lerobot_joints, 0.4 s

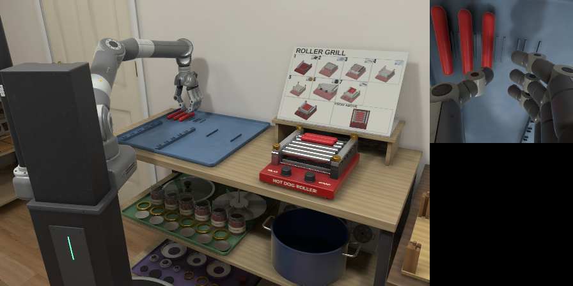R joints -19 63 -62 62 23 97 46, 746 -116 73, -1 -1 -100, -32 -95 1, 24, tips 0 -24 176, 30 22 178, 0 23 178, -30 23 178. Torso joints 697. Base. Camera -938 -619 620, 90 20 -39, 20 -98 -5
{"j1.pos": -18.6, "j2.pos": 63.2, "j3.pos": -62.0, "j4.pos": 62.5, "j5.pos": 22.7, "j6.pos": 96.8, "j7.pos": 45.7, "grip.pos": 15, "thumb_x.pos": 0.0, "thumb_y.pos": -24.0, "thumb_z.pos": 176.3, "index_x.pos": 30.3, "index_y.pos": 22.3, "index_z.pos": 178.2, "middle_x.pos": 0.0, "middle_y.pos": 22.9, "middle_z.pos": 178.5, "ring_x.pos": -30.3, "ring_y.pos": 22.6, "ring_z.pos": 178.3, "t1.pos": 696.7, "forward.pos": 0.0, "left.pos": 0.0, "turn_left.pos": 0.0}

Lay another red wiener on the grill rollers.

{"j1.pos": -18.4, "j2.pos": 64.6, "j3.pos": -61.9, "j4.pos": 59.2, "j5.pos": 23.7, "j6.pos": 98.2, "j7.pos": 50.2, "grip.pos": 16, "thumb_x.pos": 0.0, "thumb_y.pos": -23.9, "thumb_z.pos": 176.4, "index_x.pos": 30.3, "index_y.pos": 22.2, "index_z.pos": 178.2, "middle_x.pos": 0.0, "middle_y.pos": 22.8, "middle_z.pos": 178.5, "ring_x.pos": -30.3, "ring_y.pos": 22.5, "ring_z.pos": 178.4, "t1.pos": 696.7, "forward.pos": 0.0, "left.pos": 0.0, "turn_left.pos": 0.0}
